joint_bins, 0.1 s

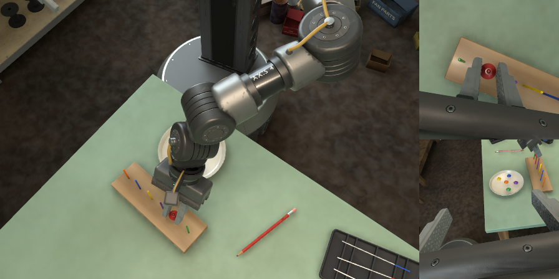R joints 69 49 -37 132 -63 12 -84, 440 -109 310, 14 88 -46, 99 -15 2, 110. L joints 93 29 -105 75 -54 -14 -50, 728 255 80, 50 -4 -86, -9 -100 0, 21. Torso joints 684. Camera 885 442 929, -37 -21 -91, -44 90 -2

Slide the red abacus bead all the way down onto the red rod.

128 128 128 128 128 128 128 255 125 128 127 127 131 127 127 35 128
